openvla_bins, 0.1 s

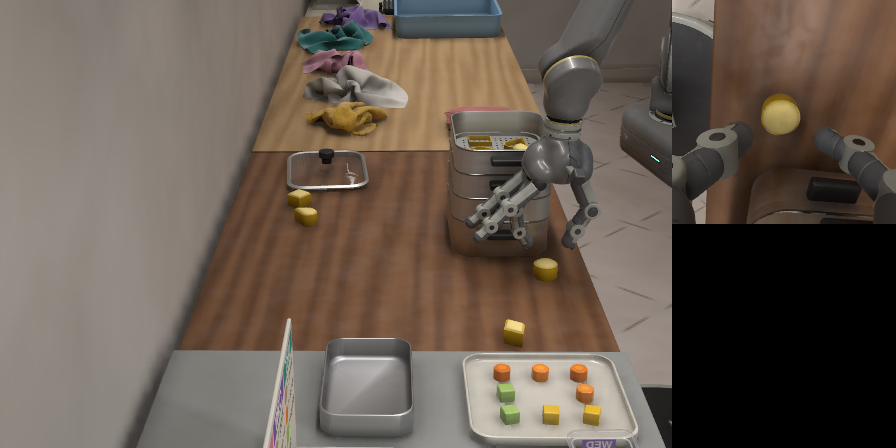R 355 19 1773, -5 92 38, -100 -1 -10, 48, tips 0 -37 176, 30 124 157, 0 35 178, -30 125 157. Base. Camera 788, -2 -92 -39

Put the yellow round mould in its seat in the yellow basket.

129 129 129 128 128 128 81 128 128 128 128 128 128 128 128 128 128 128 128 128 128 128
